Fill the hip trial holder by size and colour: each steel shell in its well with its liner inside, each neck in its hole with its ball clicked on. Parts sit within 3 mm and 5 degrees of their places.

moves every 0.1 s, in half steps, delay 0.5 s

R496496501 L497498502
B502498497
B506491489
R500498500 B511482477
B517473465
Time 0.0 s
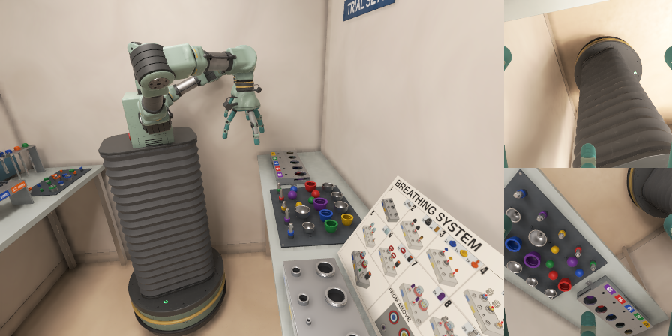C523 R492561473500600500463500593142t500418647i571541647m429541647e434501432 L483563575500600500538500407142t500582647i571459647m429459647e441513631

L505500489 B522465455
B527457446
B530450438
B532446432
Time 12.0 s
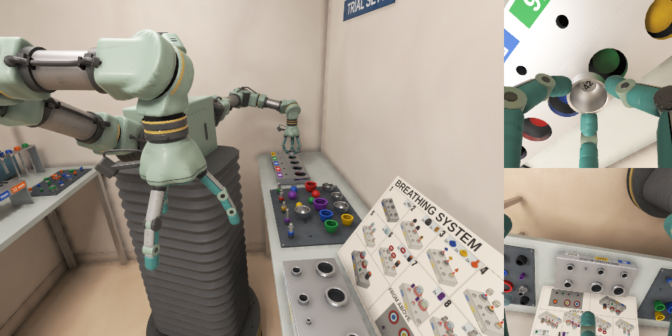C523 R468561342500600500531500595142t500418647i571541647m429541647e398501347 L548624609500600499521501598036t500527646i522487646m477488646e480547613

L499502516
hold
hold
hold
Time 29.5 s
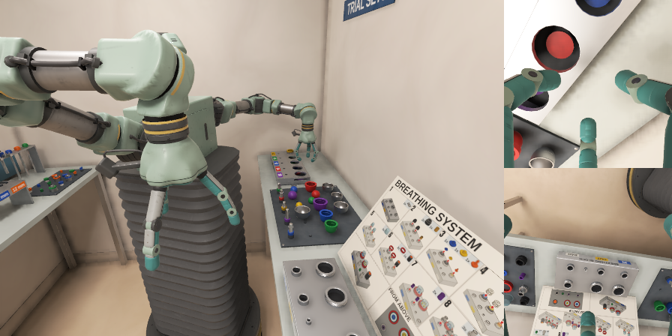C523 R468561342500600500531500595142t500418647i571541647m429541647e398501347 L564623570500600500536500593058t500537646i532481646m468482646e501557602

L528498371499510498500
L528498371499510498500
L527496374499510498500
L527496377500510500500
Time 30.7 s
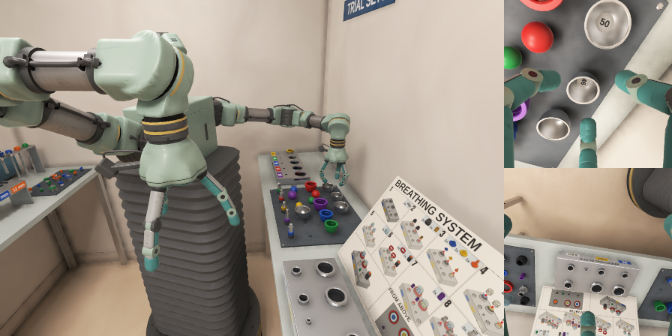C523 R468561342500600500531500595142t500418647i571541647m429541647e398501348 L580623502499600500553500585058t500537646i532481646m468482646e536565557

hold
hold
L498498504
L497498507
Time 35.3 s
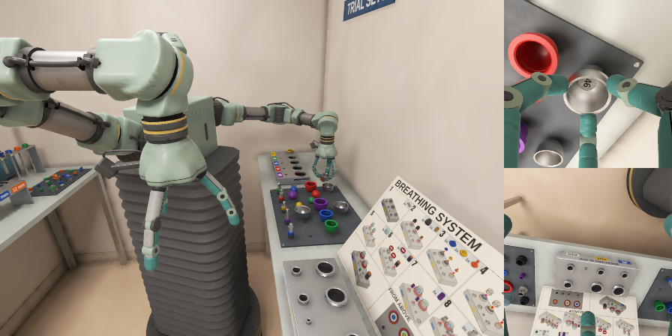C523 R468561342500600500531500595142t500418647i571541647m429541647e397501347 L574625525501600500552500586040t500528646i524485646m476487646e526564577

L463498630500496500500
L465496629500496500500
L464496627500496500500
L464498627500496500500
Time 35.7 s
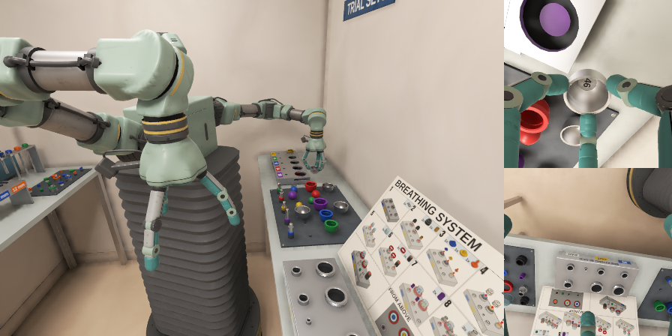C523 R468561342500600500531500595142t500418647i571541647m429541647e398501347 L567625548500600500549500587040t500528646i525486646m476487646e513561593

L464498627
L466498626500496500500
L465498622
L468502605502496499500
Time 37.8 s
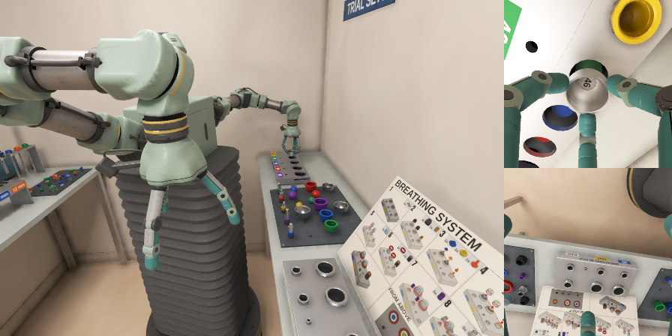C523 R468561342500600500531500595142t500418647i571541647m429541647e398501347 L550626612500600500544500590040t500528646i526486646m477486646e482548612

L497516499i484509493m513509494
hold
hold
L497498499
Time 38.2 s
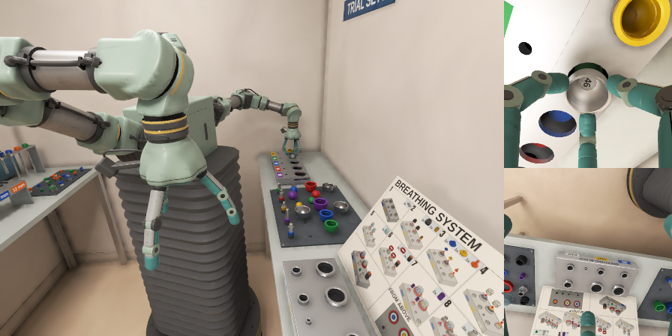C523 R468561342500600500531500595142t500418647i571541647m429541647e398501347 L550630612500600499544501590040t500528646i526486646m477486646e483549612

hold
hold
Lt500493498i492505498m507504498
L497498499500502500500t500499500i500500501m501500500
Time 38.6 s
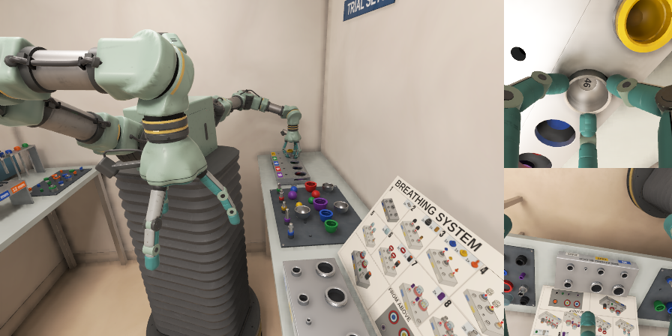C523 R468561342500600500531500595142t500418647i571541647m429541647e398501347 L550633612500600499544501590040t500528646i525486646m477487646e484550611

L497498499500504500500t500502500i501499500m499499500
Lt500503500i502499500m498499500
L497498499500504500500t500503500i503498500m497498500
L496494501500504500500t500506500i506497500m494496500
L496476498t500507500i507496500
L496456488502504499500t500505500i504498500
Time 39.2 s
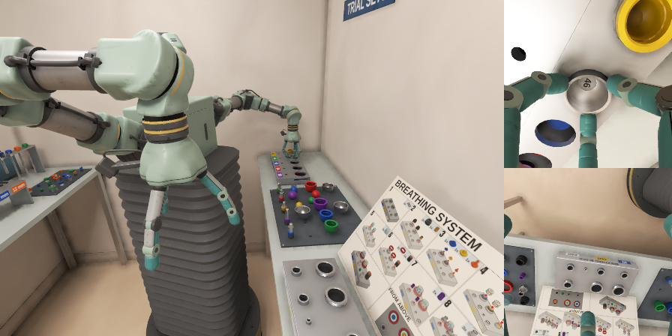C523 R468561342500600500531500595142t500418647i571541647m429541647e398501347 L550633612500600499544501590042t500529647i526486647m476486646e484550611

L500444451t500501500i501499500m498499500
L501446414500504500500
L506462386500504500500
L507478376500506500500
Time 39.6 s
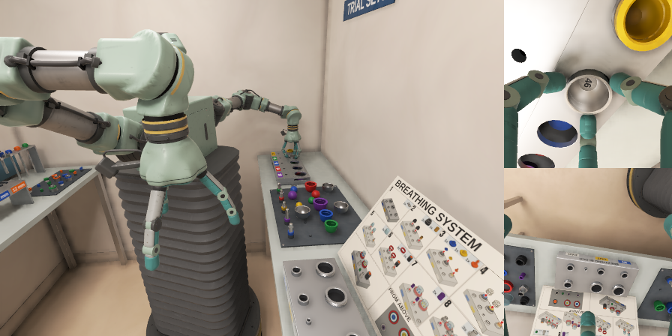C523 R468561342500600500531500595142t500418647i571541647m429541647e398501347 L550633612500600499546501589050t500533647i529484647m472484646e484550611

L506492372
L505496370498504501500
L505498370497504499500
L506496372499506498500e562524470
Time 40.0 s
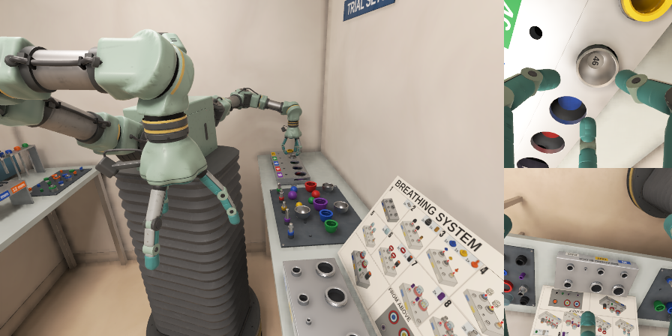C523 R468561342500600500531500595142t500418647i571541647m429541647e398501347 L550625605500600500548500588058t500537647i533481647m469482646e482548612

L506496372500506500500
L506496372500506500500
L504498373
L504498373500504500500
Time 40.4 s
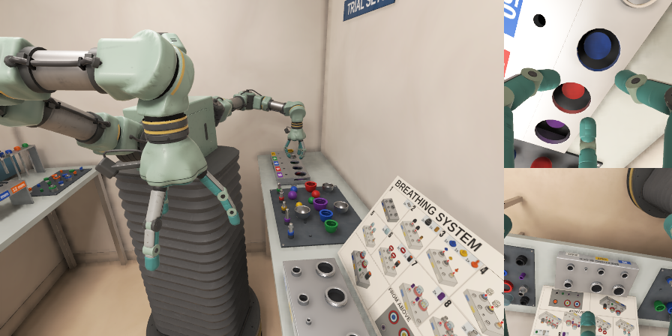C523 R468561342500600500531500595142t500418647i571541647m429541647e398501347 L552623582500600500551500586058t500537647i533481647m469482646e488552610

L504498373500504500500
L506498372500506500500
L506496372497506499500
L506496372497506499500
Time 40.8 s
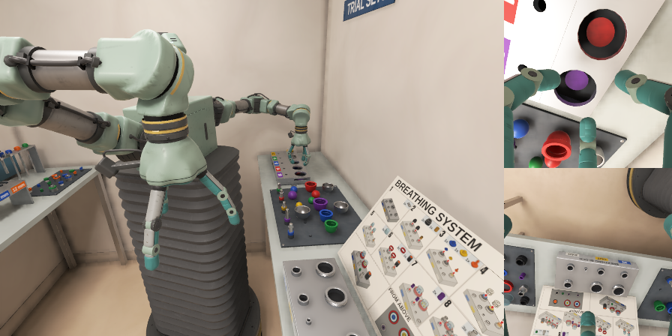C523 R468561342500600500531500595142t500418647i571541647m429541647e398501347 L554623558500600500554500584058t500537647i533481647m469482646e500556603

L504498373
L506498375500504500500
L506498375500504500500
L506496372500506500500
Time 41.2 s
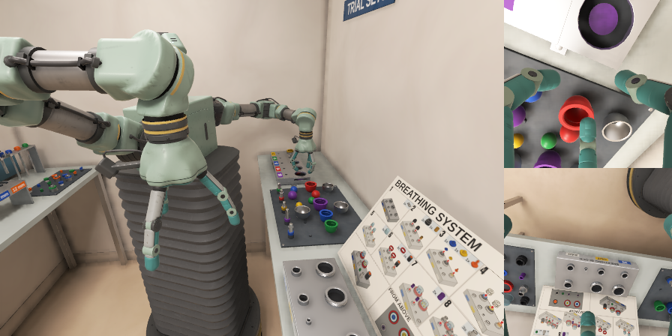C523 R468561342500600500531500595142t500418647i571541647m429541647e398501347 L555623535500600500556500583058t500537647i533481647m469482646e514562592

L506496372500506500500
L506498372
L506498375499504498500
L506498375499504498500
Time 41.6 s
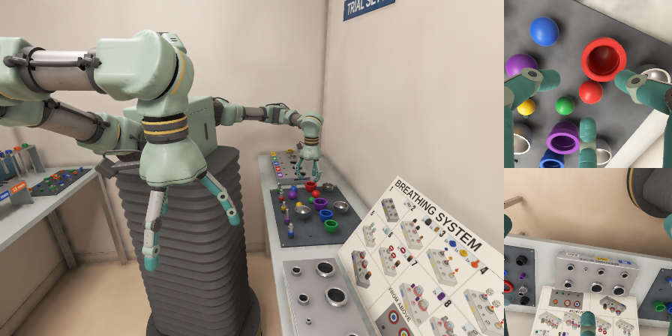C523 R468561342500600500531500595142t500418647i571541647m429541647e398501347 L556623511500600500558500581058t500537647i533481647m469482646e526566575

L506496375499506498500
L506496375499506498500
L506496379
L506498389500504500500
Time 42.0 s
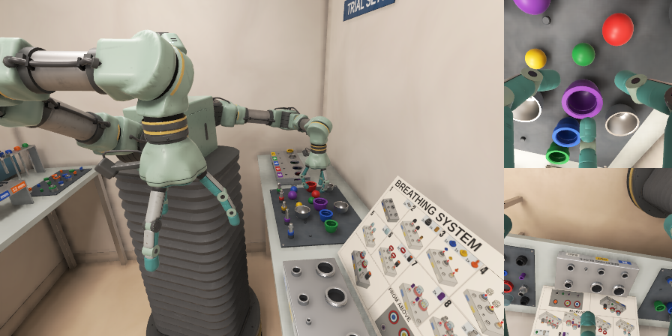C523 R468561342500600500531500595142t500418647i571541647m429541647e398501347 L558622488500600500561500579058t500537647i533481647m469482646e536568555

L505496409
L502496433499504498500
L501498463
L500498486
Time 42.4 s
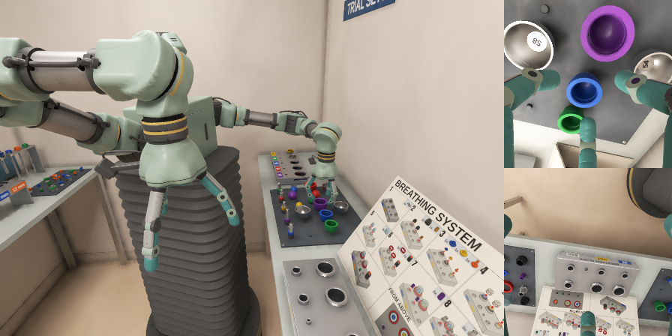C523 R468561342500600500531500595142t500418647i571541647m429541647e397501347 L559622464500600500564500577058t500537647i533481647m469482646e541568532

hold
hold
hold
hold
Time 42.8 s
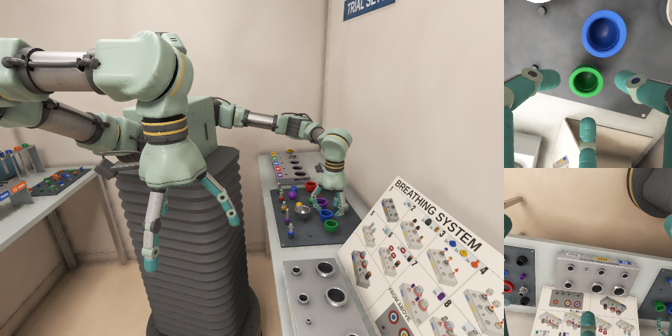C523 R468561341500600500531500595142t500418647i571541647m429541647e397501347 L560622446500600501565500576058t500537647i533481647m469482646e541566514

hold
L499498506
L498498508
hold
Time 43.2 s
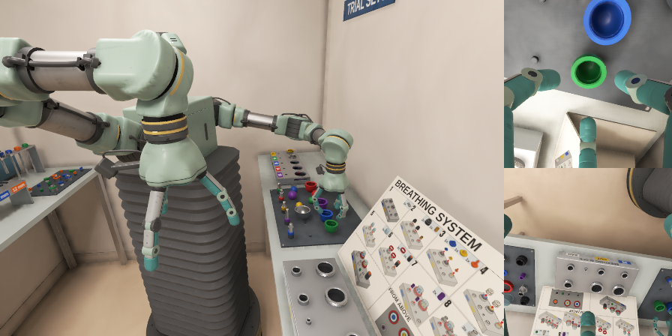C523 R468561342500600500531500595142t500418647i571541647m429541647e397501348 L561622444500600500566500575058t500537647i533481647m469482646e540566512

hold
hold
hold
L498516501
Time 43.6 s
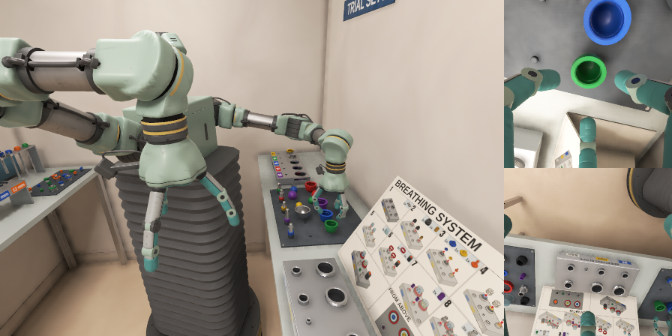C523 R468561342500600500531500595142t500418647i571541647m429541647e397501348 L561622444500600500566500575058t500537647i533481647m469482646e540566512

L498534501
L498552501
L498552501
L497546502
L499532503
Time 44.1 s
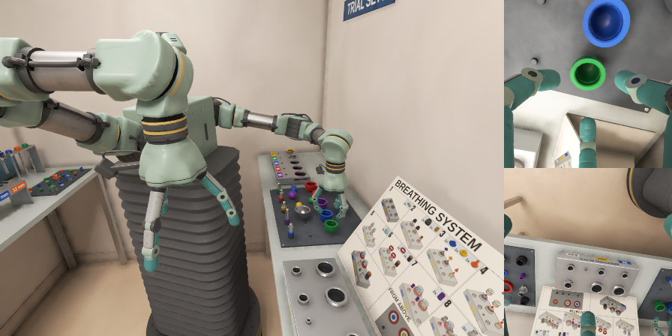C523 R468561342500600500531500595142t500418647i571541647m429541647e397501348 L561623444500600500566500575058t500537647i533481647m469482646e540566512

L499518503
hold
hold
hold
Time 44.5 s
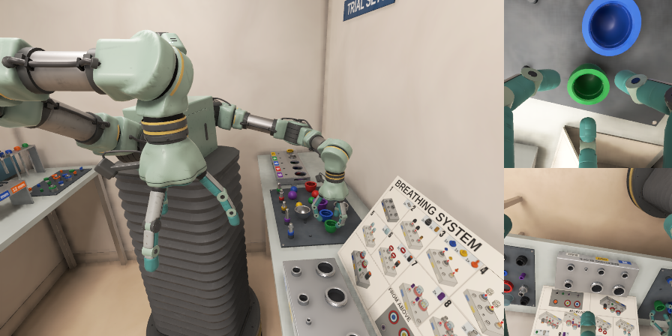C523 R468561342500600500531500595142t500418647i571541647m429541647e397501347 L561632444500600500566500575058t500537647i533481647m469482646e539571512

Lt500496500i496502500m503502500
Lt500495500m504502500
Lt500495500i496502500
Lt500495500i496502500m504502500
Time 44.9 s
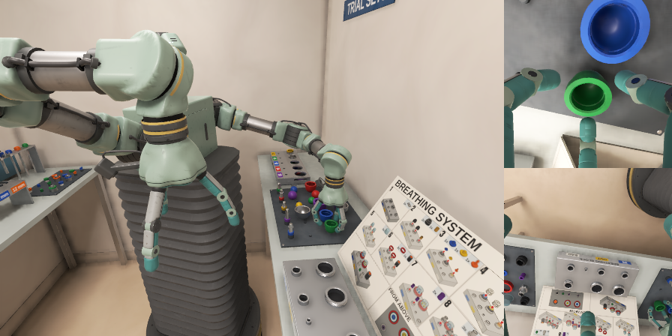C523 R468561342500600500531500595142t500418647i571541647m429541647e397501348 L561635444500600500566500575058t500537647i533481647m469482646e538574512

Lt500495500i496502500m504502500
Lt500495500i496503500m504502500
Lt500495500i496503500m503502500
Lt500498499i497502499m502502499
Lt500493497i491505496m509505496
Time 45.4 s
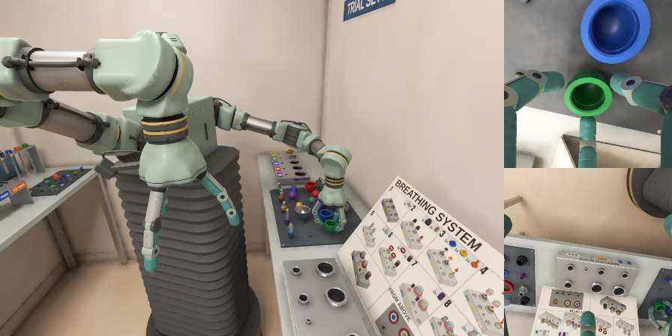C523 R468561342500600500531500595142t500418647i571541647m429541647e397501348 L561635444500600500566500575049t500531646i529483647m472484646e538574512

Lt500488495i485509493m515509493
L497494502t500487495i484510493m516509493
L498480504498498501500
L497462507m515508494
L499442523500496500500
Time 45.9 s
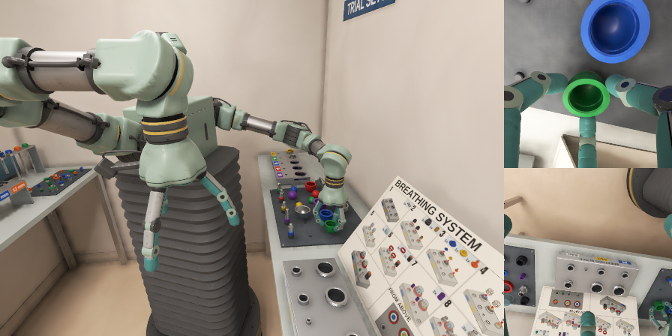C523 R468561342500600500531500595142t500418647i571541647m429541647e397501348 L561635444500600500566500575042t500527647i526485647m475485647e538574512

L496434547500496500500
L494440582500494500500
L491458611500494500500
L491476631500492500500
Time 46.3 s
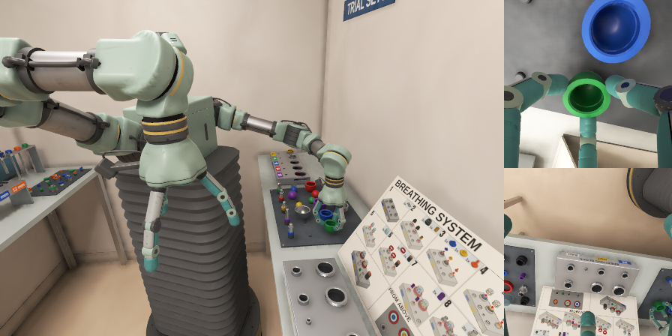C523 R468561342500600500531500595142t500418647i571541647m429541647e397501348 L561634444500600500566500576040t500527646i525485646m476486645e539574512

L490488636501492502500
L490496636501492502500
L490498636501494502500
L490500636500494500500
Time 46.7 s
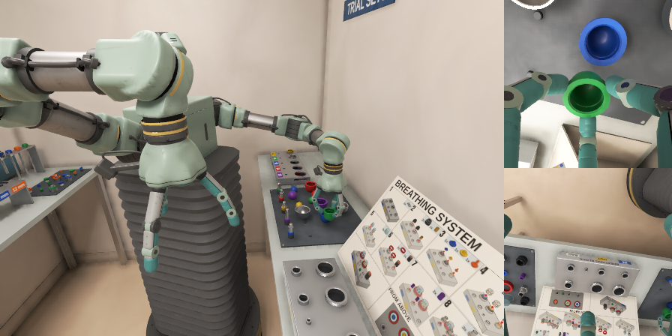C523 R468561341500600500531500595142t500418647i571541647m429541647e397501348 L560624451500600500564500577040t500527646i525486646m476486645e541568520

L490498636500492500500
L491498635500492500500
L490498636501492502500
L490500636501494502500
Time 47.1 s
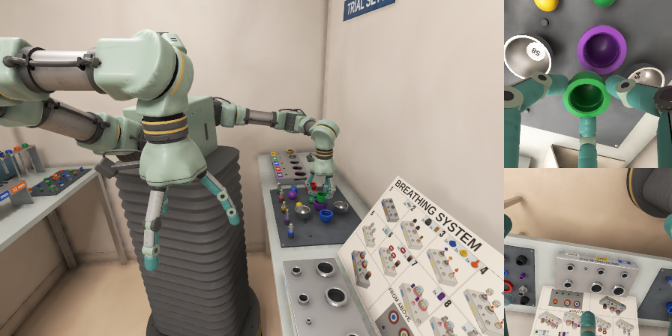C523 R468561342500600500531500595142t500418647i571541647m429541647e397501347 L559621475500600500560500580040t500527646i525486646m476486645e540566543

L491498635500494500500
L491498635500492500500
L491498635501492502500
L488498634501492502500
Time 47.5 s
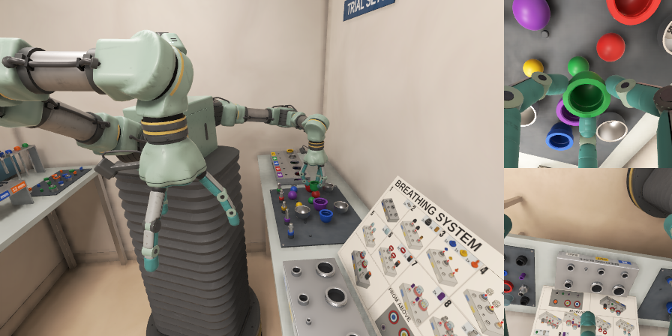C523 R468561342500600500531500595142t500418647i571541647m429541647e397501347 L557621499501600500556500583040t500527646i525486646m476486645e532566566

L490498633500494500500
L490498633500494500500
L491498635500492500500
L490498636502492499500
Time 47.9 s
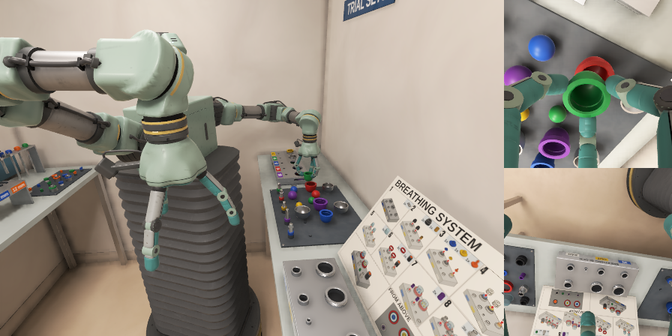C523 R468561342500600500531500595142t500418647i571541647m429541647e398501347 L556622524500600500552500585040t500527646i525486646m476486645e520563585

L490498636502492499500
L490498633500492500500
L490498633500492500500
L490498633500492500500
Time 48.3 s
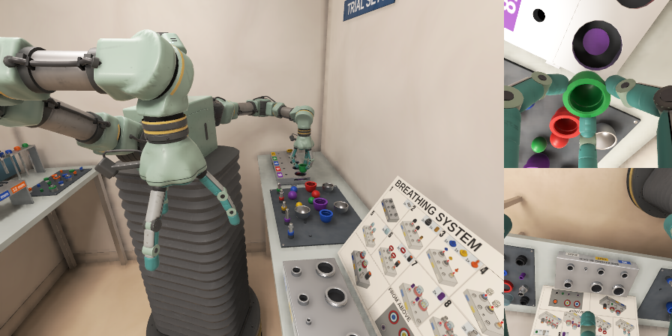C523 R468561342500600500531500595142t500418647i571541647m429541647e398501347 L554622548500600499549501587040t500527646i525486646m476486645e505558599

L490498633502494499500
L489498629502494499500
L491500621502494499500
L492502598500494500500
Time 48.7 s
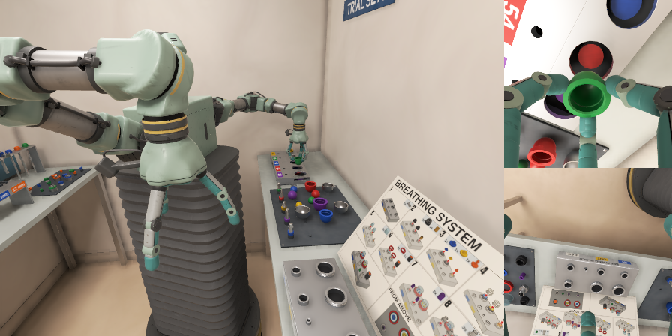C523 R468561342500600500531500595142t500418647i571541647m429541647e398501347 L552622573500600500544500590040t500527646i525486646m476486645e492553608

L494504572
L494504541
hold
hold
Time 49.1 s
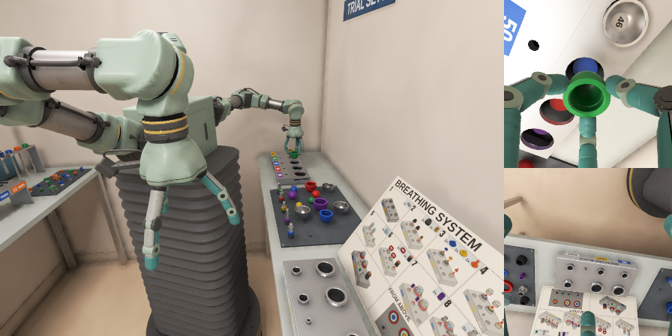C523 R468561342500600500531500595142t500418647i571541647m429541647e398501347 L551622597500600500540500592040t500527646i525486646m476486645e483549612

hold
hold
Lt500487495i485510493m514508495
L499496498
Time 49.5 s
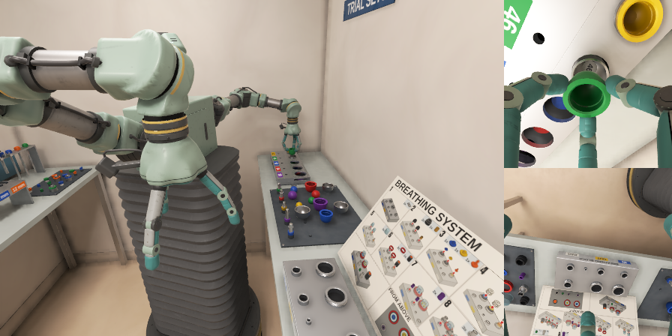C523 R468561342500600500531500595142t500418647i571541647m429541647e398501347 L550623612500600499538501593040t500527646i525486646m476486645e481548612

L499496496
hold
hold
hold
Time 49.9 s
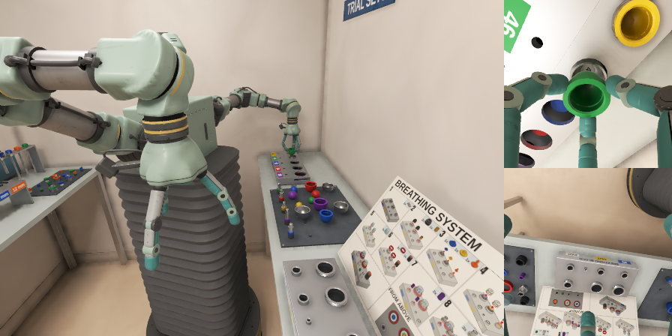C523 R468561342500600500531500595142t500418647i571541647m429541647e398501347 L550623612500600500538500593040t500527646i525486646m476486645e481547612

L500512500
L501526502
L501536502
L498534501
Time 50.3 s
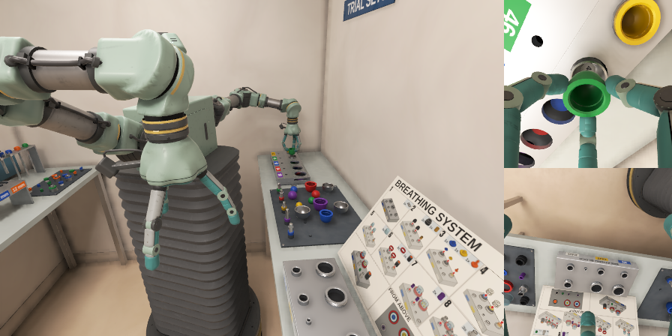C523 R468561342500600500531500595142t500418647i571541647m429541647e398501347 L550623612500600500538500593040t500527646i525486646m476486646e481548612

L497528499
L497520499
hold
L497502499
hold
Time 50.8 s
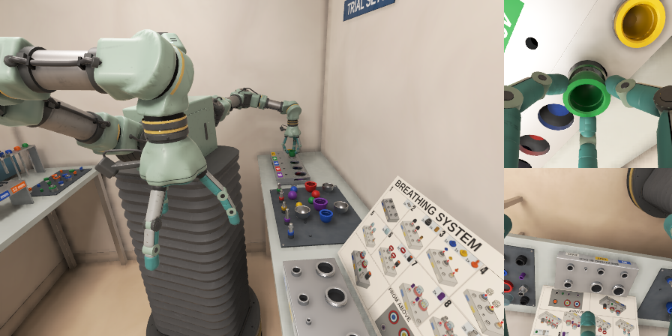C523 R468561342500600500531500595142t500418647i571541647m429541647e398501347 L550627612500600500538500593040t500527646i525486646m476486646e482549612

hold
hold
L497498499500498500500t500493498i492505498m507504498
L497498499500496500500t500499500i500500501m501500500
